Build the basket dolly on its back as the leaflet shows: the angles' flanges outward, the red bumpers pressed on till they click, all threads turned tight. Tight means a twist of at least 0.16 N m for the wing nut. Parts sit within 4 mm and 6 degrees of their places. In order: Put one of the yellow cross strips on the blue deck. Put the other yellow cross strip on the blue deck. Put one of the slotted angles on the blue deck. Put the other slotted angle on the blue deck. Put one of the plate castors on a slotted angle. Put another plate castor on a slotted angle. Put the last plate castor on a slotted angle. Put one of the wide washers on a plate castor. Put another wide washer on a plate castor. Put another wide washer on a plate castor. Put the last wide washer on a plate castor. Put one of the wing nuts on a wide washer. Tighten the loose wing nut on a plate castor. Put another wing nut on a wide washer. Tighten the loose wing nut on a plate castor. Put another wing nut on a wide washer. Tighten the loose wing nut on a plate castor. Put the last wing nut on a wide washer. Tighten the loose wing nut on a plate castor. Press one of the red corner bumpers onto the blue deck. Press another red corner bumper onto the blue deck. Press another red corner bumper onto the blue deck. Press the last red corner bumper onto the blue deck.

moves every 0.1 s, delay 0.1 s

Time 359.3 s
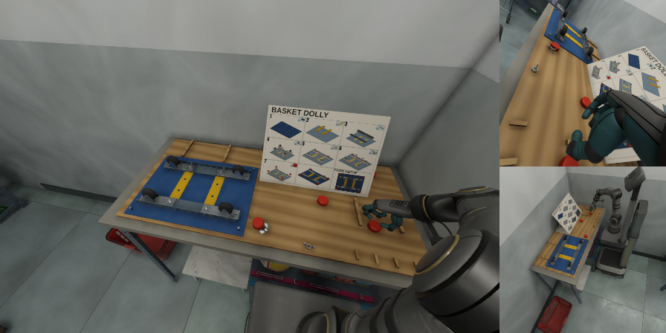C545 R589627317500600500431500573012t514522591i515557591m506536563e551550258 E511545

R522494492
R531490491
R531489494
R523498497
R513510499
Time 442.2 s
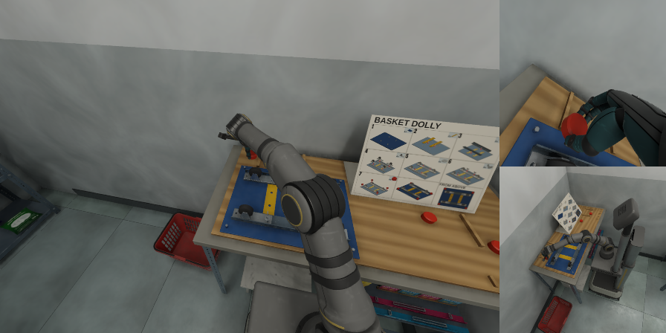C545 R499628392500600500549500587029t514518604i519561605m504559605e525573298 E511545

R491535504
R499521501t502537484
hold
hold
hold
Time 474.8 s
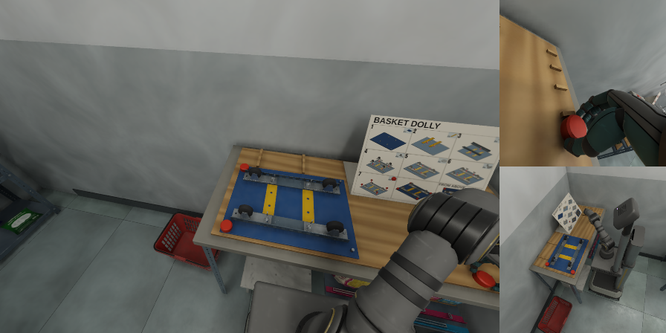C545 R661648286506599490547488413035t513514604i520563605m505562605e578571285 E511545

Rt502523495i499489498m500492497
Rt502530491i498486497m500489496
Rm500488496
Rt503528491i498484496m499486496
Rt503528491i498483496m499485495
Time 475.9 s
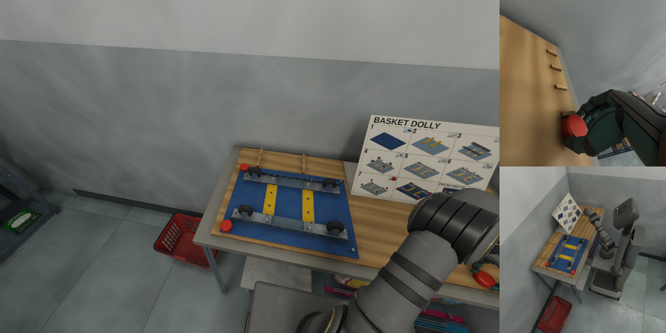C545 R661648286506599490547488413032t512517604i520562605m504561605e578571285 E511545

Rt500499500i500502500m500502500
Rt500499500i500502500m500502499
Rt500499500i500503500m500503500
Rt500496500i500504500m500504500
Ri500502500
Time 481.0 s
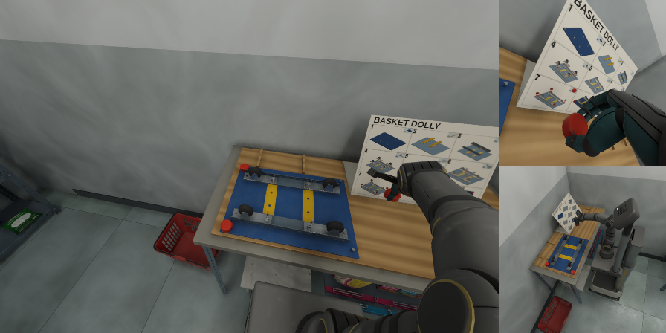C545 R605616337506599508576490565031t513519604i519563605m505562605e545549249 E511545

R476497555500473501500
R478503556500473501500
R481510556501474501500
R485522552501476501500
R489534545501478500500t502534486i499481495
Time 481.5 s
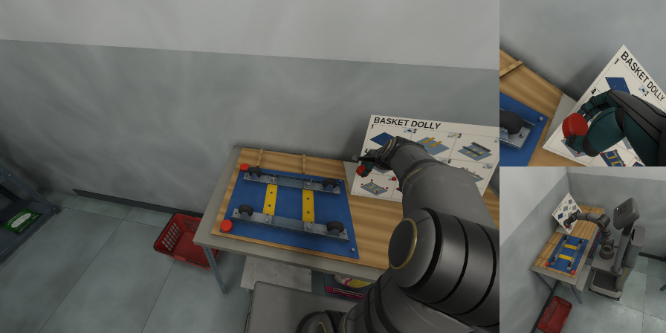C545 R594617362501600510544491590031t513519604i519563605m505562605e548551265 E511545

R493546534501482500500
R496552523501485501500
R499550512500491501500
R501541505500495501500
R501525501
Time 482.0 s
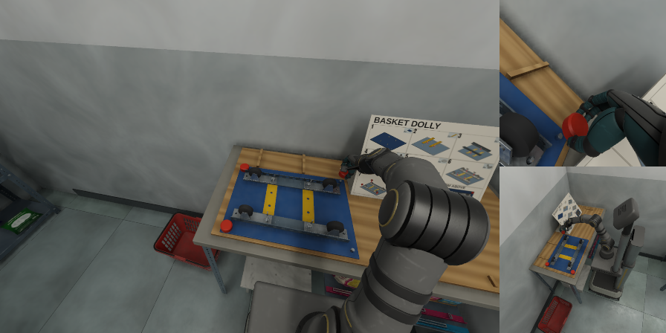C545 R591637374498600510521491597030t510519604i521562605m504561605e556558280 E511545

R501511499500499500500
hold
Rt507534486i496481495
R501500500
R501501500
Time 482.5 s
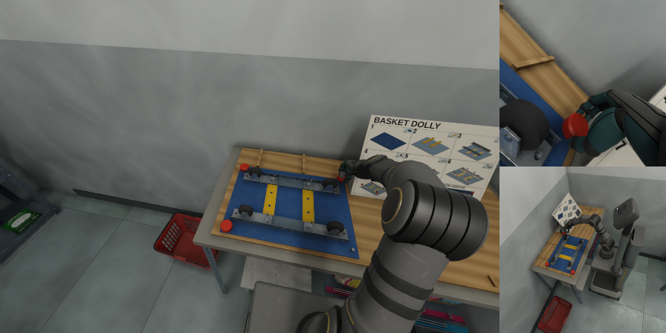C545 R591642374498600510520491598030t510519604i521562605m504561605e559560282 E511545

R500505500
R500509500
R500510500
R500509500
R500506500
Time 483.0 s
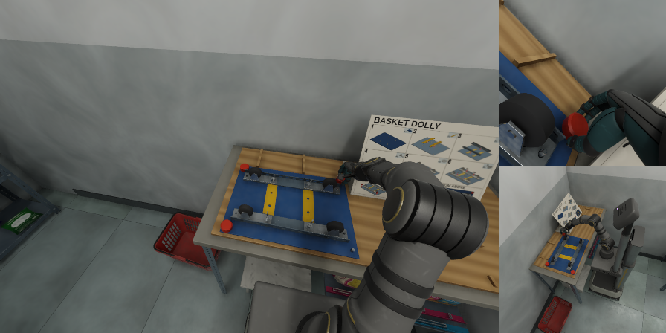C545 R591645374498600510520491598030t511519604i520562605m504561605e560560283 E511545

R500504500
hold
Rt507534485
hold
hold
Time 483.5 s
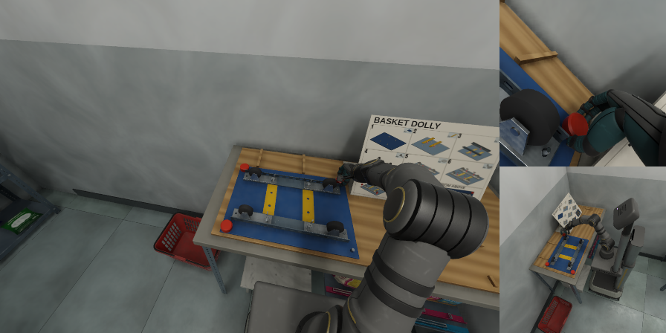C545 R591646374498600510520491598030t512519604i520562605m504561605e561561283 E511545

R500505500t507545474i497473490m500477489
R500510500t507547471i497471489m500476488
R500513500t508550467i496467486m501472486
R500515501i494466486m504475488
R499518501
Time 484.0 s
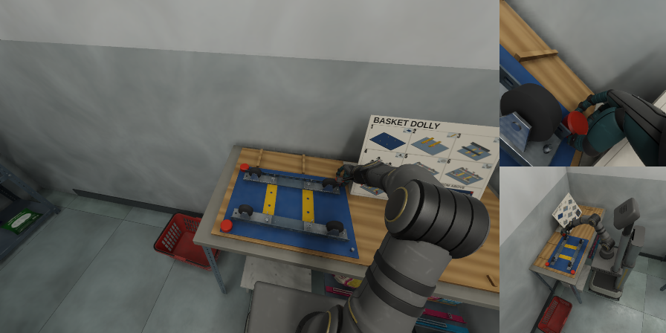C545 R592648374498599510520490597026t512521603i525562605m501556603e562561284 E511545

R498520502i492469488
R498520502498499501500
R497519503
R501502503500500500500
hold
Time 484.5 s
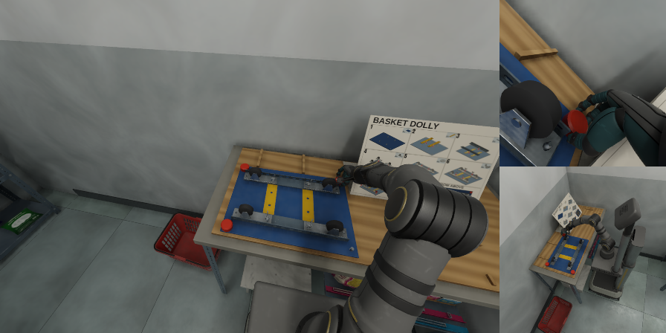C545 R592648375498599510520490597026t513522603i525563605m502558604e563562286 E511545

hold
hold
hold
R500501502
R500501501
R500500501
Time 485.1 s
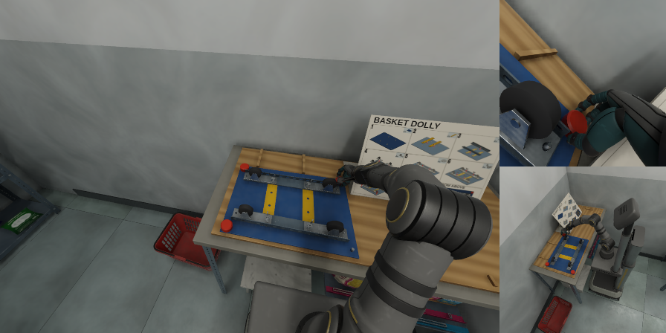C545 R592648374499599510520490597026t513522603i525563605m502557605e562561284 E511545

R500500500
R498499501
R497497502499499501500
R496497503
hold
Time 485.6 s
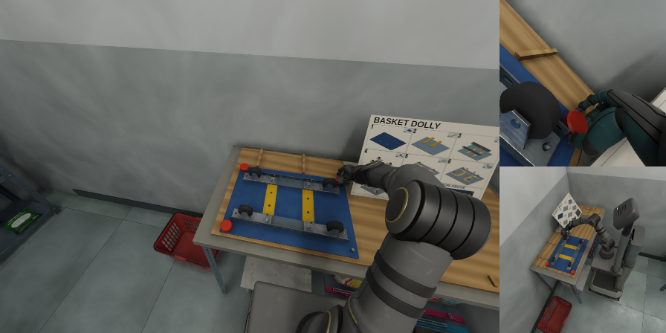C545 R592647373498600509520491598026t513522603i525563605m502558605e561561283 E511545

hold
R497497502
hold
Rt507545474i492472491m502477488
R497498502t502521493i496488498m501490496
R497500502t501500500i501500500m501500500
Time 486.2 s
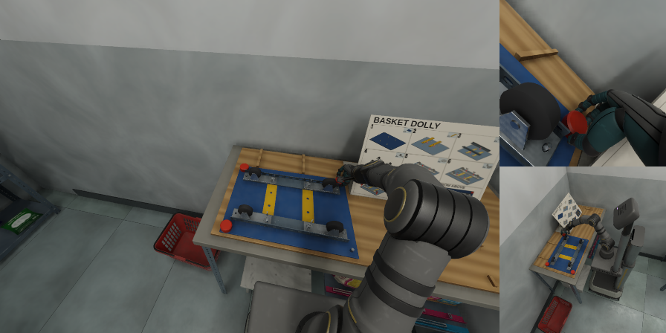C545 R591647374498600509520491598026t512521603i524563606m502558605e561561284 E511545

Rt501499500i502501500m501501500
Ri501502500m500502500
Rt501500500i500502500m500502500
R498499501t502497500i500504500m500504500
R498493501t502489500i498508500m501510500
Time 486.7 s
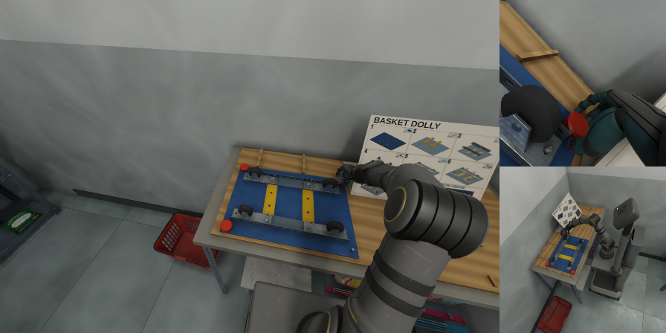C545 R591647374498600509520491598033t511518604i525565606m502561605e561561284 E511545

R497485501t502486500i496508499m502514499
R497477495499499500500t501492500i496504499m503509499
R496473489498498499500t500498501i497499500m503501500
R495472476498497499500
R494472463497496499500
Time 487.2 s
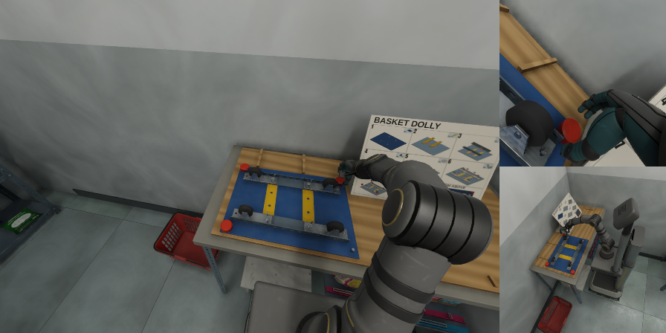C545 R590639372498600508518492598053t513507604i521572605m505572605e558558281 E511545

R498476453497495499500t500501500
R503481448496495499500
R515488450496495500500
R526494454496495500500
R537498464497495500500
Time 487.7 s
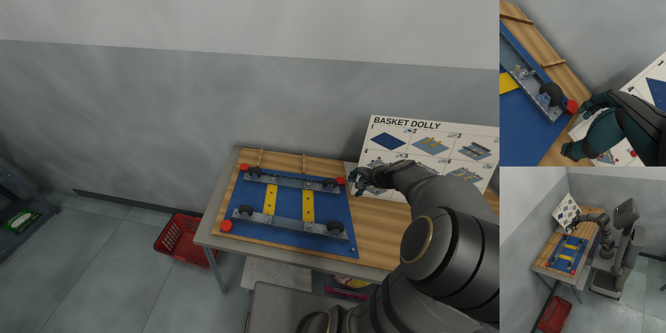C545 R591630351499600504511496599050t513508605i520571606m505571605e552551265 E511545

R543501474497496499500
R540502484498497499500
R533503490
R521501495499499500500
hold
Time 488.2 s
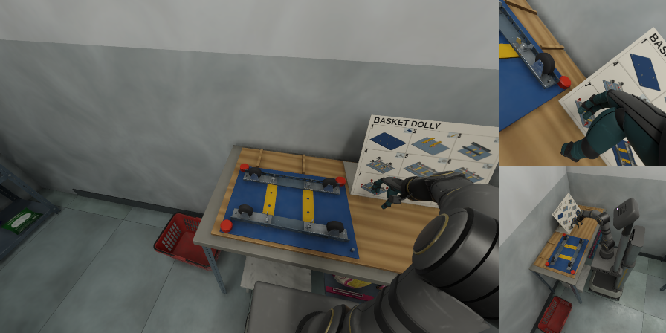C545 R607631341500600501506499600050t513508605i520571606m505571605e556552265 E511545

R503500500
hold
hold
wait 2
B500496500
B500489500
